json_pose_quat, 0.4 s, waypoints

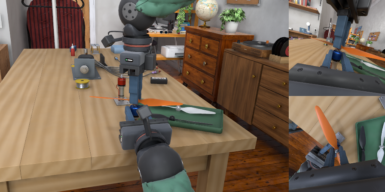R 930 83 111, 0 0 -100, 74 -67 0, 16. L 928 84 74, 97 -18 17, -18 -98 0, 28. Camera 349 353 341, 84 -43 -33, -44 -90 4
{"right": {"position": [0.930, 0.083, 0.111], "rotation": [0.002, 0.913, 0.408, -0.001], "gripper": 0.016}, "left": {"position": [0.928, 0.084, 0.074], "rotation": [0.070, 0.643, -0.057, 0.761], "gripper": 0.028}}

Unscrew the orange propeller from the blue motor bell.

{"right": {"position": [0.930, 0.084, 0.110], "rotation": [-0.002, 0.683, 0.730, 0.000], "gripper": 0.000}, "left": {"position": [0.928, 0.085, 0.075], "rotation": [0.067, 0.642, -0.057, 0.761], "gripper": 0.000}}
